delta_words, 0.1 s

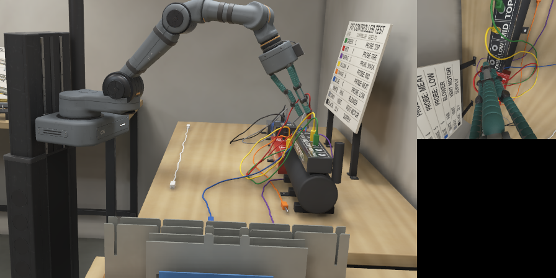R 289 264 1504, 50 86 -9, -60 27 -75, 16. Base. Camera 1347, 1 23 97, 100 -3 0

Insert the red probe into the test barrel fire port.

R down 5 close 16 B500500500
